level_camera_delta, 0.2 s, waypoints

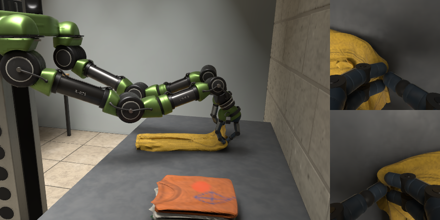R 257 418 1084, -4 100 6, -98 -5 18, 0, tips 0 -6 142, 12 8 145, -12 8 145. L 263 390 1222, 0 100 -5, 99 1 14, 0, tips 0 6 143, 12 -7 145, -12 -6 145. Base. Camera 1268, 0 26 97, 100 -1 0

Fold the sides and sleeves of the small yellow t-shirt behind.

R491471500499500498500t500507497i500494498m500494497 L491486500500500499501t500498499i500502499m500501499 B500500500
